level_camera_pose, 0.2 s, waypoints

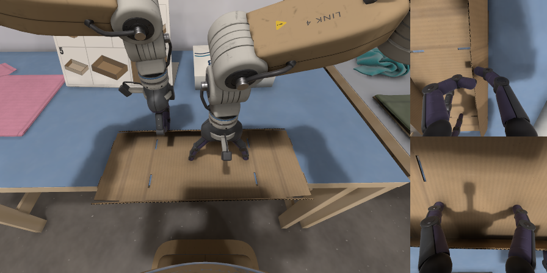R 37 420 257, 0 100 0, -100 0 -2, 126, tips 0 -75 146, 0 75 146. L -109 381 335, 0 100 1, -1 -1 100, 0, tips 0 -1 146, 0 -11 108. Base. Head 0 52. Camera 1235, 0 79 61, 100 0 0
R509605314500600500400500498126t500500500i500500500 L473595334500600501499499600000t500500500i500500500 B500500500 E500500

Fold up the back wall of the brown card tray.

R509607315500600500400500500118t500510504i500488504 L473597333500600500500500600000t500496498 E503499
